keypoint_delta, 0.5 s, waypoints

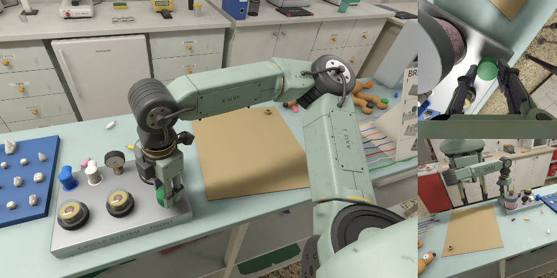R -78 468 304, 0 100 0, 73 0 -69, 41. Base. Camera 558, 4 69 72, 100 -5 0

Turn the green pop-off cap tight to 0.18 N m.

R501500500489500509511500489 B500500500
